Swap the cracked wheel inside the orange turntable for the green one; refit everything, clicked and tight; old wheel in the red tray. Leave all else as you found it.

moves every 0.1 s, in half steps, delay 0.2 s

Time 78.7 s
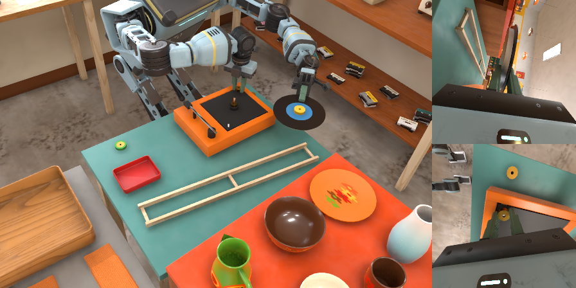C546 R525747554500600500596500473022e455694525 L577731517473502404499400499013e569720643

R500500504500390500500
R500500504502390498500e500508498
R500500504502388500500
R500500504500388500500
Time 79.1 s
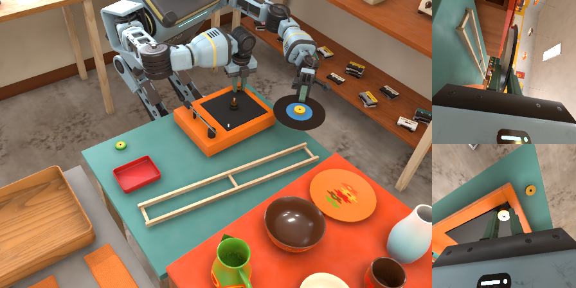C546 R525747555500600500585500553022e455696524 L577731517473502404499400499013e569720643

R500500504500388498500
R498500504500396500510
R498500502500436500509
R500500502
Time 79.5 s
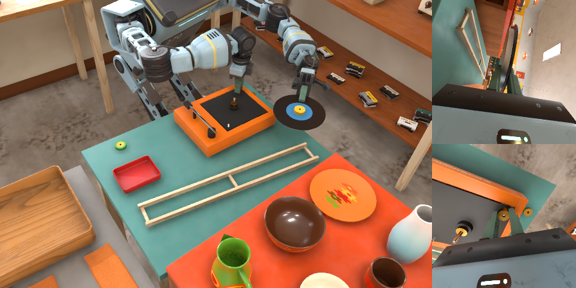C546 R525747555500600500518500598023e456698524 L577731517473502404499400499013e569720643

hold
R500500500500506500500e498490500
R500500500500542500500
R500498500500582500500
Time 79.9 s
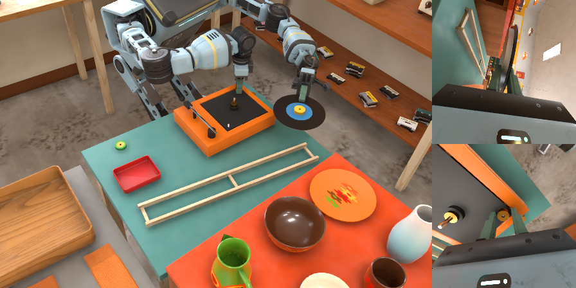C546 R525747555500600500500500600031e456698524 L577731517473502404499400499013e569720643

R498500500502600500500
R498500500502602500500
R500500500500602500500e498486502
R500500502500602500500
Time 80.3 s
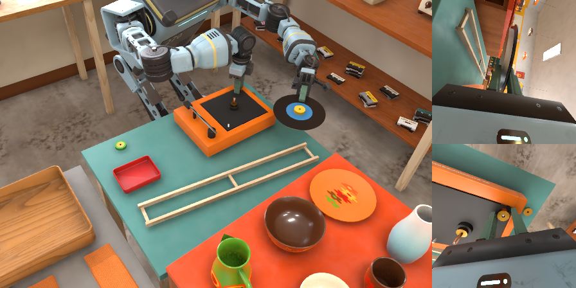C546 R525747555500600500556500583031e455697524 L577731517473502404499400499013e569720643

R500498502500602500500
R500498500500602500500
R500498500500602500500e498486502
R500500500500602500500
